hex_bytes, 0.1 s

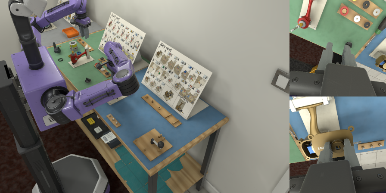R -162 891 1119, 0 100 0, 61 0 -79, 27. L -380 779 1445, 0 100 0, 82 0 -57, 24. Base. Camera 1043, 0 67 74, 100 0 0

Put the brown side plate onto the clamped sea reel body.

7BF77F85D800800800FFF80D7EC80A800800800BFD800800800
